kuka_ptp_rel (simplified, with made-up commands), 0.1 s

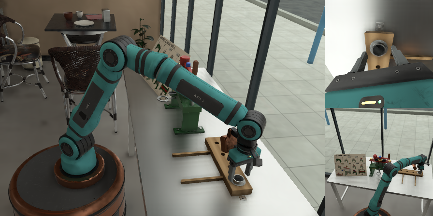R joints 37 23 87 0 70 -143, 707 -484 61, 0 0 -100, -96 -27 0, 68. Base. Camera 255 -1240 810, 16 85 -50, 99 -16 5

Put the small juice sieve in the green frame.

PTP_REL {A1 0.01, A2 0.10, A3 0.07, A4 0.00, A5 -0.18, A6 -0.01}
